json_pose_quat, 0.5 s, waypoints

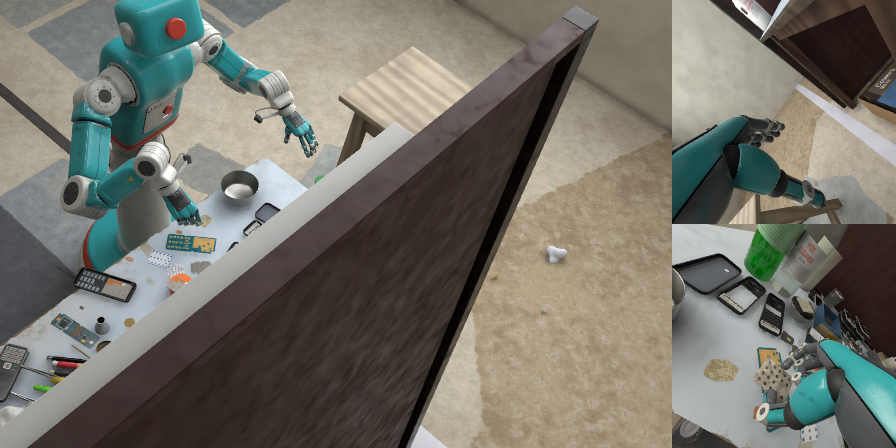R 402 -183 799, 0 20 -98, 99 -10 -2, 15, tips 11 12 73, 11 45 73, 4 29 45, -6 27 39, -14 27 36. L 349 215 688, 17 0 -99, -99 0 -17, 63, tips 10 8 81, 14 -69 82, 3 -70 83, -8 -70 80, -19 -69 68. Camera 1253 -948 2251, -34 53 -78, 75 66 12
{"right": {"position": [0.402, -0.183, 0.799], "rotation": [0.073, -0.739, -0.666, -0.068], "gripper": 0.015, "thumb": [0.011, 0.012, 0.073], "index": [0.011, 0.045, 0.073], "middle": [0.004, 0.029, 0.045], "ring": [-0.006, 0.027, 0.039], "little": [-0.014, 0.027, 0.036]}, "left": {"position": [0.349, 0.215, 0.688], "rotation": [0.061, -0.703, 0.706, -0.061], "gripper": 0.063, "thumb": [0.010, 0.008, 0.081], "index": [0.014, -0.069, 0.082], "middle": [0.003, -0.070, 0.083], "ring": [-0.008, -0.070, 0.080], "little": [-0.019, -0.069, 0.068]}}

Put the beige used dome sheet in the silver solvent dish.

{"right": {"position": [0.399, -0.067, 0.810], "rotation": [0.044, -0.780, -0.622, -0.054], "gripper": 0.000, "thumb": [0.011, 0.019, 0.071], "index": [0.012, 0.039, 0.070]}}
